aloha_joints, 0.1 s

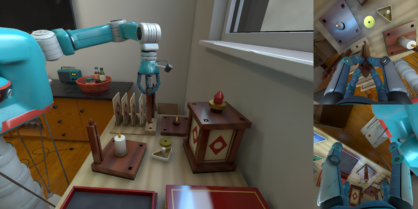R joints 109 40 -54 124 122 -98 18, 245 -66 342, 0 0 -100, -9 100 0, 126, tips 0 -73 123, 72 0 123, 0 72 123, -72 0 123. L joints 86 78 -76 103 -79 87 -16, 463 354 211, 0 0 -100, 52 -85 0, 15, tips 0 14 122, 14 0 122, 0 -15 122, -15 0 122. Torso joints 379. Base. Camera 685 -179 427, -30 85 -43, 94 34 2
[1.496, 1.367, -1.321, 1.791, -1.376, 1.521, -0.279, 0.12, 0.000, 0.014, 0.122, 0.014, 0.000, 0.122, 0.000, -0.015, 0.122, -0.015, 0.000, 0.122, 1.899, 0.698, -0.945, 2.159, 2.123, -1.707, 0.310, 1.00, 0.000, -0.073, 0.123, 0.072, 0.000, 0.123, 0.000, 0.072, 0.123, -0.072, 0.000, 0.123, 0.379, 0.000, 0.000, 0.000]

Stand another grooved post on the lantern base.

[1.521, 1.295, -1.324, 1.791, -1.379, 1.527, -0.047, 0.00, 0.000, -0.007, 0.108, -0.015, 0.000, 0.101, 0.000, 0.015, 0.101, 0.015, 0.000, 0.101, 1.899, 0.698, -0.945, 2.159, 2.123, -1.707, 0.310, 1.00, 0.000, -0.073, 0.123, 0.072, 0.000, 0.123, 0.000, 0.072, 0.123, -0.072, 0.000, 0.123, 0.379, 0.000, 0.000, 0.000]
